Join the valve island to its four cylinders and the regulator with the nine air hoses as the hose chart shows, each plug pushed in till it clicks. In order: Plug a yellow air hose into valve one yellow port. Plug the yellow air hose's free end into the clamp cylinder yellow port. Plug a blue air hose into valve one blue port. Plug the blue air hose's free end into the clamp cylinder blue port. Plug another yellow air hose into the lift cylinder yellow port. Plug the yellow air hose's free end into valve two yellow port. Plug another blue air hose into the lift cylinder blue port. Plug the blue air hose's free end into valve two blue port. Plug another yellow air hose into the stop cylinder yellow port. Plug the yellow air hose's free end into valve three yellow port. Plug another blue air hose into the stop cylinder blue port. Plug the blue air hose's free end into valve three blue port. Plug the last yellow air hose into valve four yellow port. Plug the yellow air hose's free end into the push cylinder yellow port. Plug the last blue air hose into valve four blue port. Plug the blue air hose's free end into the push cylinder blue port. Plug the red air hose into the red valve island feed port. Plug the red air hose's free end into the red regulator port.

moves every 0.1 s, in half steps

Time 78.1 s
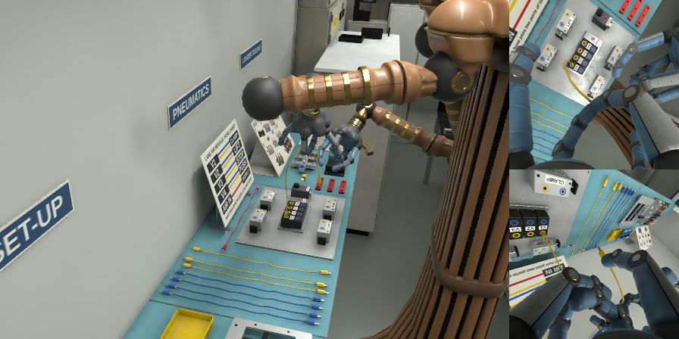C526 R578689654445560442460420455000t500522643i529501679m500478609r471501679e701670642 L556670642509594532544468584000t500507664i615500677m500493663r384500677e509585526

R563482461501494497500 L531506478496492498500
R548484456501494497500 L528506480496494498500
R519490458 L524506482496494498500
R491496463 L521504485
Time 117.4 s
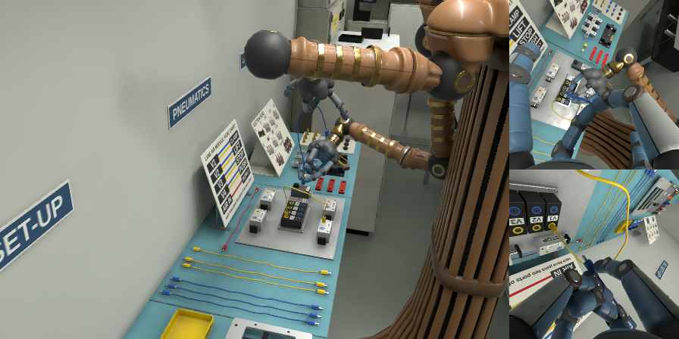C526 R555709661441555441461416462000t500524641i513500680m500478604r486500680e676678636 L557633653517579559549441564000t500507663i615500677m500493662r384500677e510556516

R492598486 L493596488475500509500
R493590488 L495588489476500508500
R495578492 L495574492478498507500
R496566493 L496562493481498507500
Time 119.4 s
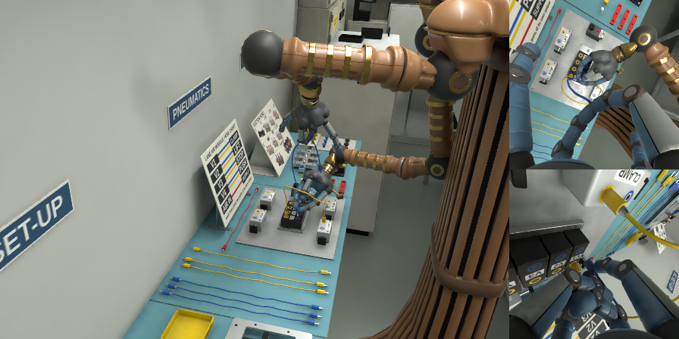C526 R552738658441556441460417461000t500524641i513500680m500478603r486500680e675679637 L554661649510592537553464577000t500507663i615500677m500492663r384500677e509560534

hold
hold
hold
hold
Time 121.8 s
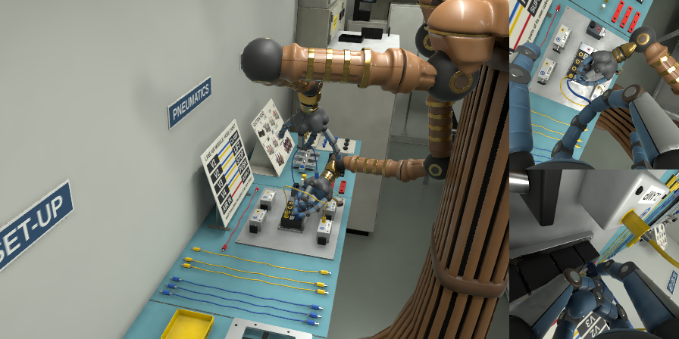C526 R552745658440554441462416462000t500524641i513506679m500478603r486506679e673679638 L554667649510592537553464577000t500507663i615500677m500492663r384500677e508564535

hold
hold
hold
hold
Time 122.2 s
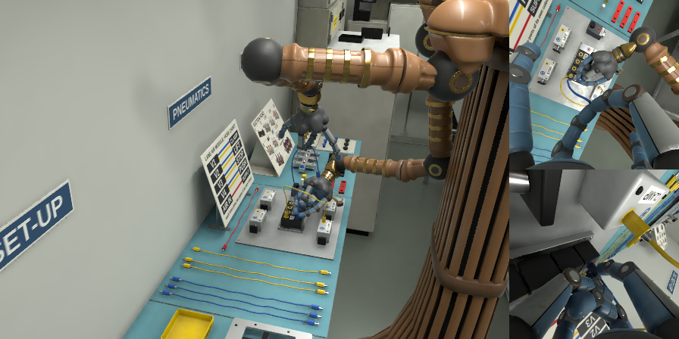C526 R552745658440554441462416462000t500524642i513506679m500478602r486506679e673679638 L554667649510592537553464577000t500507663i615500677m500492663r384500677e508564535

hold
Ri493497496m500498505r508496495
Ri508500501r492500501
Ri508500501r492500501
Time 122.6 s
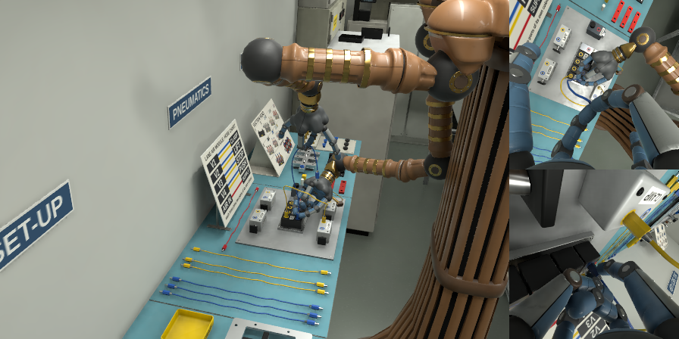C526 R552746658440554441461416462000t500524640i514507679m500478603r485506679e673679638 L554667649510592537553464577000t500507663i615500677m500492663r384500677e508564535

Ri508499500r492500500
Ri508498500r492498500
Ri508496500r492496500
Ri508496500r493495500
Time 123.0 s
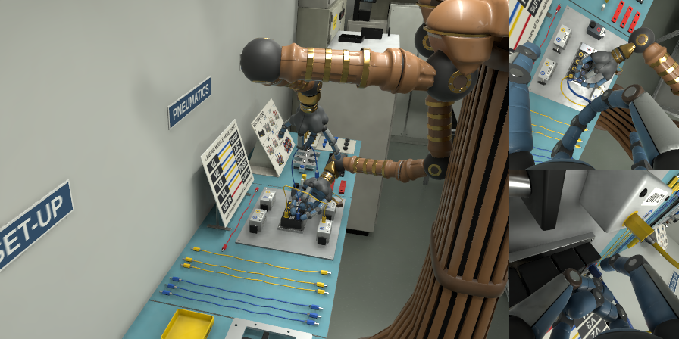C526 R552746658440554441461416462000t500524641i524504679m500478602r474504679e673679638 L554667650510592537553464577000t500507663i615500677m500492663r384500677e508564535

Ri505496500
hold
Rm500498505r499499500
hold
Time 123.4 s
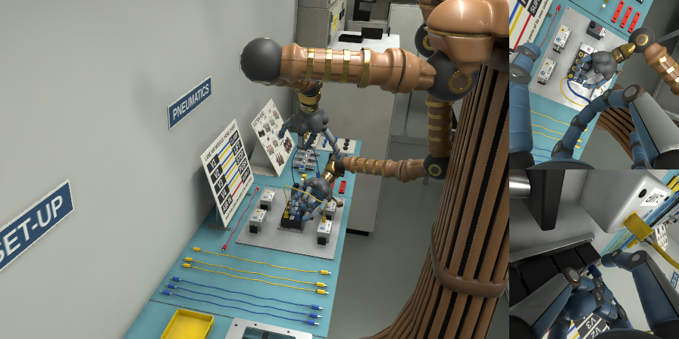C526 R552746658440555441461416462000t500524642i529500679m500478601r470501679e673679638 L554667650510592537553464577000t500507663i615500677m500492663r384500677e508564535

hold
hold
hold
hold
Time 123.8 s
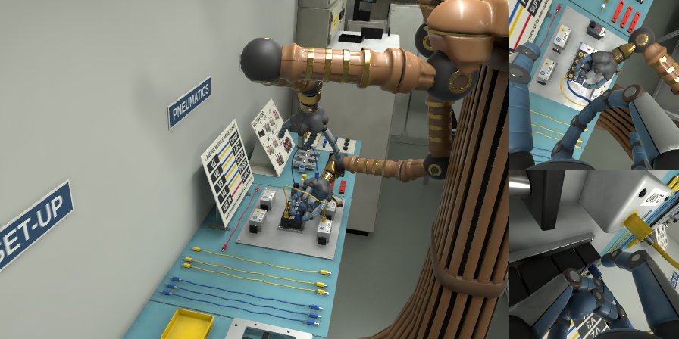C526 R552746658440555441461416462000t500524640i529500679m500478602r470500679e673679638 L554667650510592537553464577000t500507663i615500677m500492663r384500677e508564535

hold
hold
hold
Rm500498505
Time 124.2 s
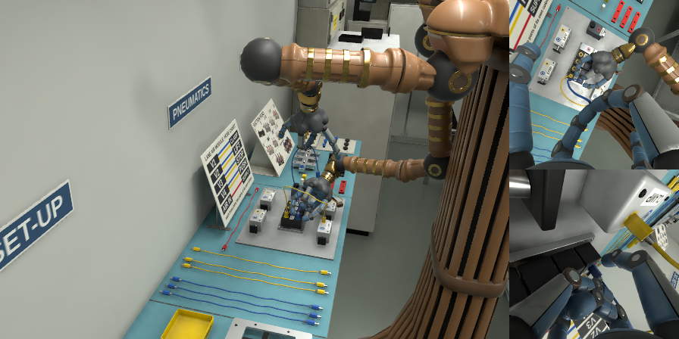C526 R552746658440555441461416462000t500525641i529500679m500478601r470500679e673679638 L554667650510592537553464577000t500507663i615500677m500492663r384500677e508564535

R503496501
R512484509m500498505
R521468518
R521450518
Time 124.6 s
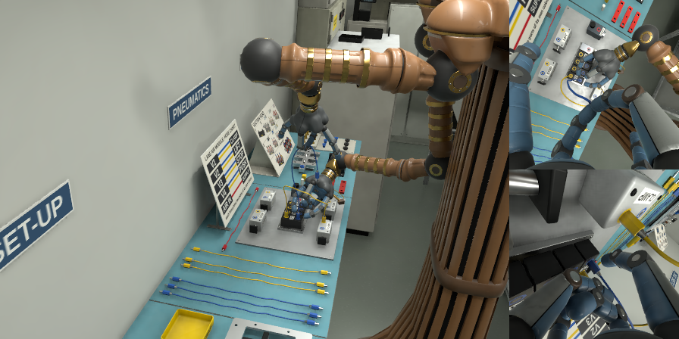C526 R554743660440555441461416462000t500525640i529500679m500479601r470500679e675679637 L554667650510592537553464577000t500507663i615500677m500492663r384500677e508564535

R518434514
R512424509
R509418506
R508416505 L502500496
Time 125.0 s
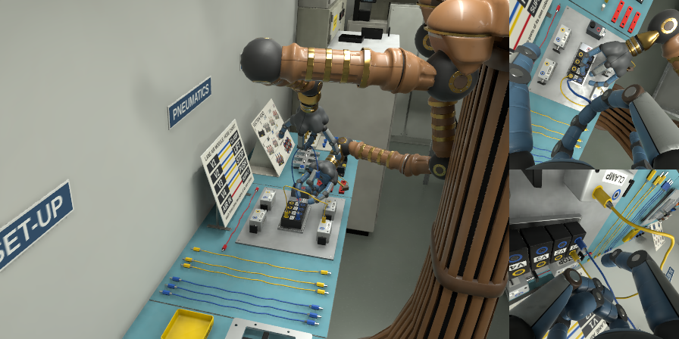C526 R557727663440555442461416461000t500525641i529500679m500479601r470500679e678678636 L554667650510592537553464577000t500507663i615500677m500492663r384500677e508564535

R508416505 L504500495497498499500
R508416505 L508498495
R510416505 L513498494497496499500
R514416503m500498505 L514500492496496500500
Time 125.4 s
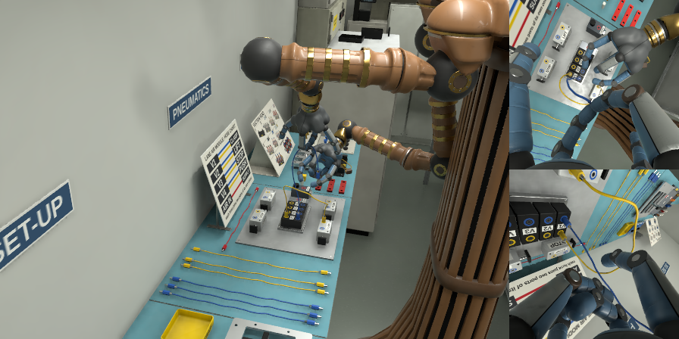C526 R559709664440555442461417461000t500525640i529500679m500479601r470500679e678678635 L556667649510593535551465578000t500507663i615500677m500492663r384500677e508564536

R521420499e489502497 L514500492496494500500
R538432493499496498500e502498492 L515500491494494499500
R556444484502494496500e527492495 L517500489493494500500
R568456477503494498500e548486498 L519500488493494500500
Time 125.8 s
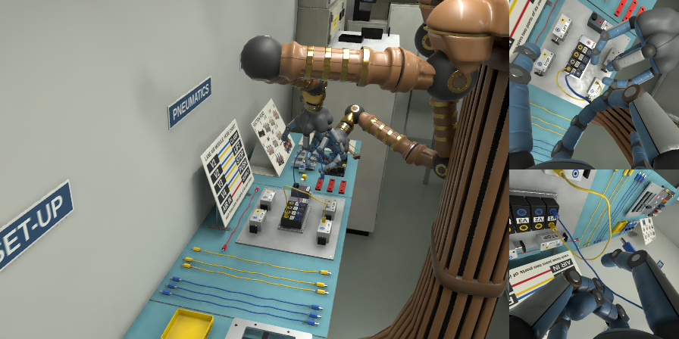C526 R567694663442557441460418460000t500525640i529500679m500479601r470500679e681677634 L558668647509594532547468582000t500507663i615500677m500492663r384500677e508563539

R574464475503494498500 L521500489493492500500
R576466474503494498500e551480487 L520500490493492500500
R571466475502494496500e560476498 L517500489493494500500
R557470467502494496500m500498505e555478501 L514500489494494499500
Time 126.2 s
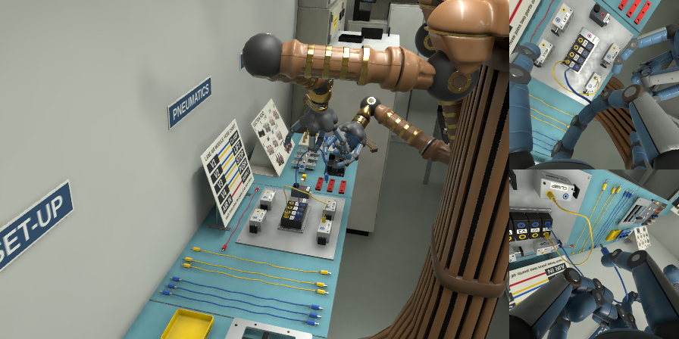C526 R582686658446560441460420456000t500525640i529500679m500479600r470500679e695672631 L562668645507596527543472586000t500507663i615500677m500492663r384500677e509562542

R541476463502494496500e539482495 L515500491494494499500
R512486462 L514500492496496500500
R487494468 L510500494496496500500
R487498480 L507500493
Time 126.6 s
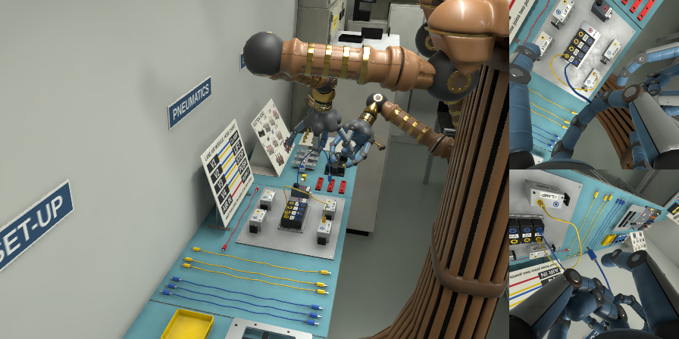C526 R586683651448562441459421454000t500525640i529500679m500479601r470500679e701669630 L565668643507597524539475589000t500507663i615500677m500492663r384500677e509562544

hold
L505498497
hold
hold
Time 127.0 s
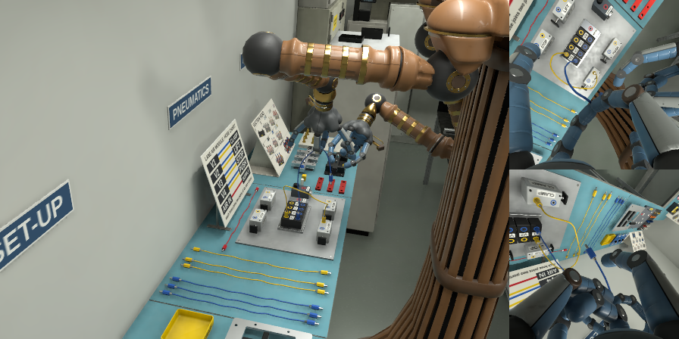C526 R585683650448562441459421454000t500525641i529500679m500479600r470500679e701669630 L565668643507597524539476589000t500507663i615500677m500492663r384500677e509562544

Rm500498505
hold
hold
hold
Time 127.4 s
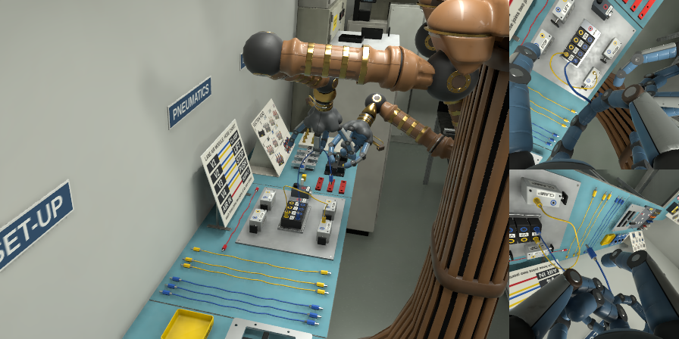C526 R585683650448562441459421454000t500525640i529500679m500479600r470500679e701669630 L565668643507597524539476589000t500507663i615500677m500492663r384500677e509562544

hold
L502498499500498500500
hold
hold
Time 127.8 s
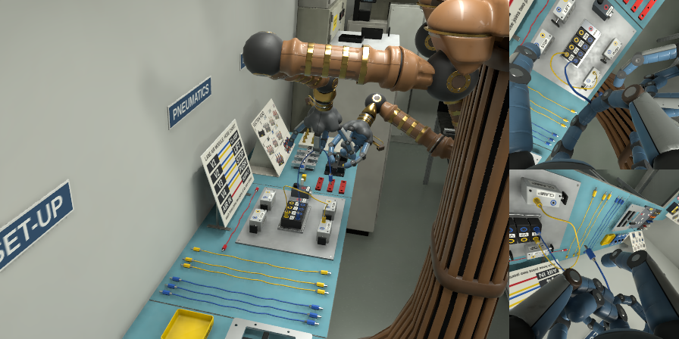C526 R585683650448562441459421454000t500525640i529500679m500479600r470500679e701669630 L565668643507597524538476589000t500507663i615500677m500492663r384500677e509562544

hold
Rm500498505
hold
hold
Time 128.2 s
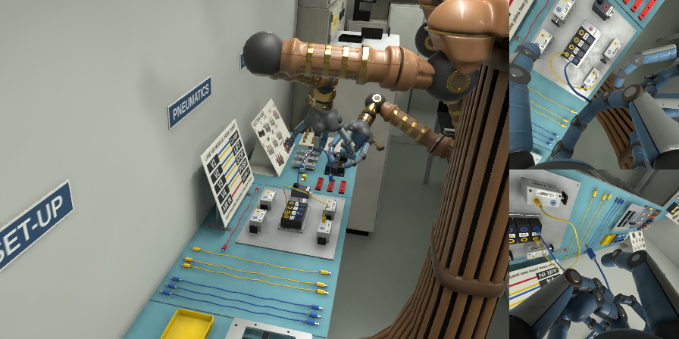C526 R585683650448562441459421454000t500525639i529500679m500480600r470500679e701669630 L565668643507597524538476589000t500507663i615500677m500492663r384500677e509562544

hold
hold
hold
hold
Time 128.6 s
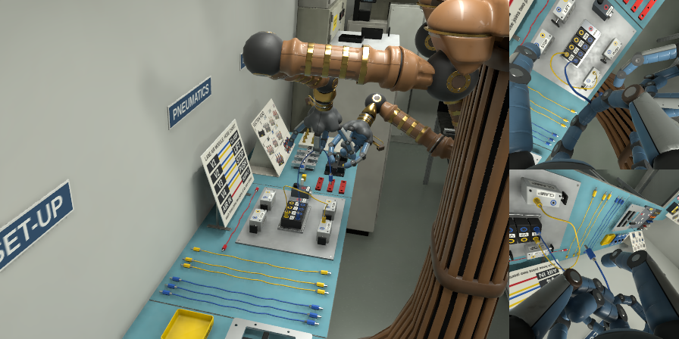C526 R585683650448562441459421454000t500525640i529500679m500480600r470500679e701669630 L565668643507597524538476589000t500507663i615500677m500492663r384500677e509562544

hold
R488516489501500494500
R477532479501500490500m500498505
R471534473500500488500
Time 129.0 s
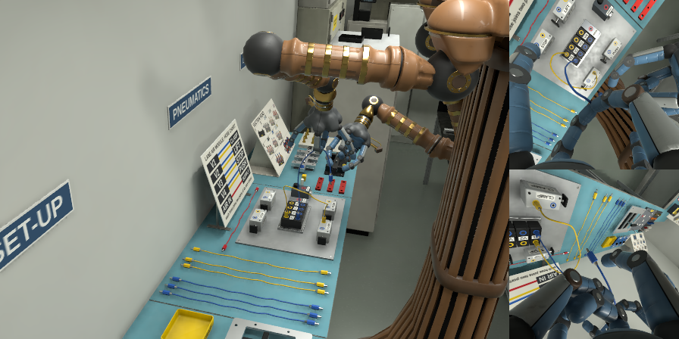C526 R583687648451564441456423454000t500525639i529500679m500480600r470500679e699670631 L565668643507597524538476589000t500507663i615500677m500492663r384500677e509562544

R473528472501500490500
R475522471
R480514472501500497500
R488506481502500499500
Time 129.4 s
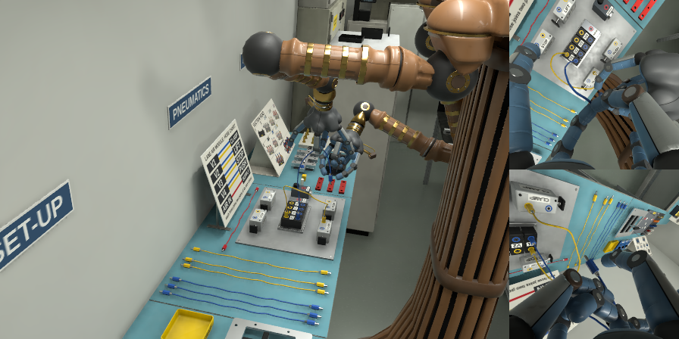C526 R577692642454566440453425454000t500525640i529500679m500480600r470500679e697671634 L565668643507597524538476589000t500507663i615500677m500492663r384500677e509562544

hold
hold
hold
Rm500498505
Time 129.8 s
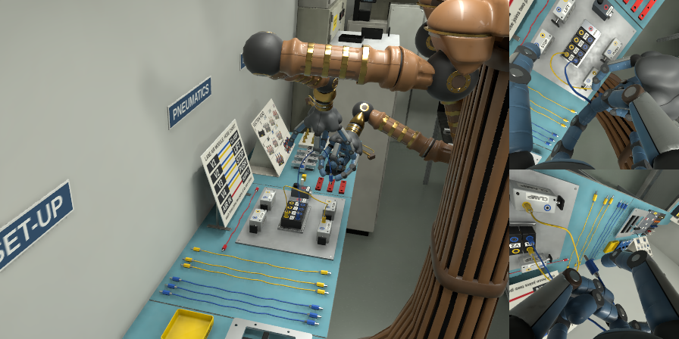C526 R576692641454566441453426453000t500525640i529500679m500480599r470500679e697671634 L565668643507597524538476589000t500507663i615500677m500492663r384500677e509562544

hold
hold
hold
R503500498
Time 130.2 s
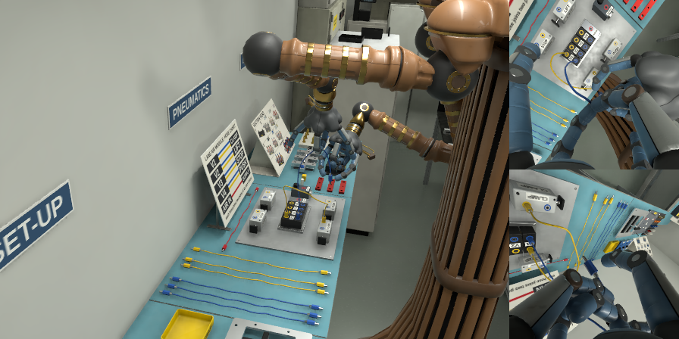C526 R576692641454566441453426453000t500525640i529500679m500480599r470500679e697671634 L565668643507597524538476589000t500507663i615500677m500492663r384500677e509562544

Ri491500500r508500500
Ri492500500
Ri492500500r508500500
Ri492500500r508500500
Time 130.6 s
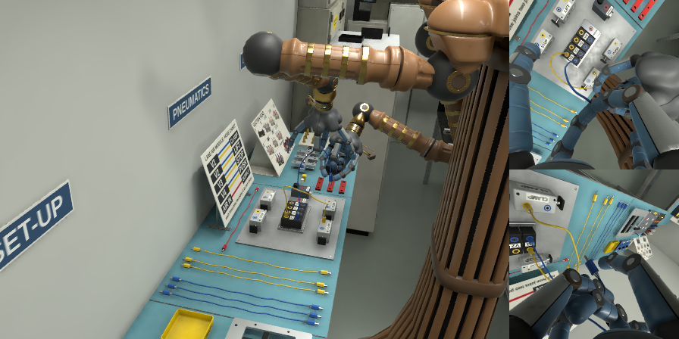C526 R576693641454566441453426453000t500526640i522500680m500480598r477500680e697671634 L565668643507597524538476589000t500507663i615500677m500492663r384500677e509562544

Ri491500499m500498505r509500499
Ri489500497r510500498
Ri487500494r512500495
Ri486500493r513499494
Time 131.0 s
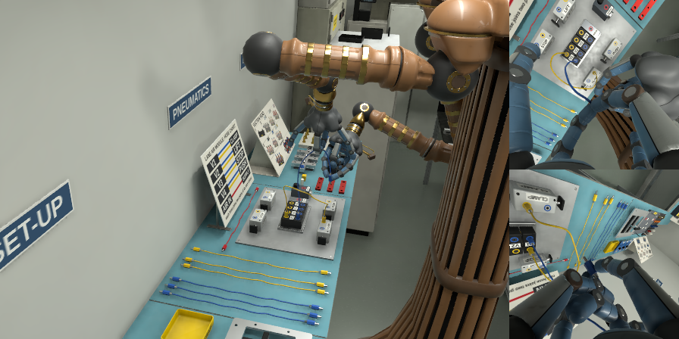C526 R576693641454566441453426453000t500526639i514500679m500480599r485500679e697671634 L565668643507597524538476589000t500507663i615500677m500492663r384500677e509562544

Ri486499493r514499494
hold
Rr513501494
hold
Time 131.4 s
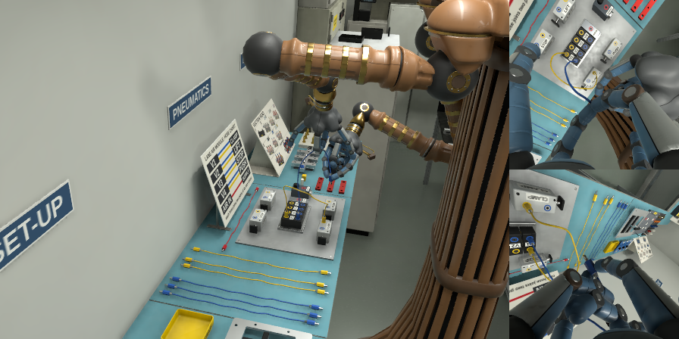C526 R576693641454566441453426453000t500526640i514500680m500480598r486499680e697671634 L565668643507597524538476589000t500507663i615500677m500492663r384500677e509562544

Ri485499492
Ri485500493r515501493
Ri482500490r518501490
hold
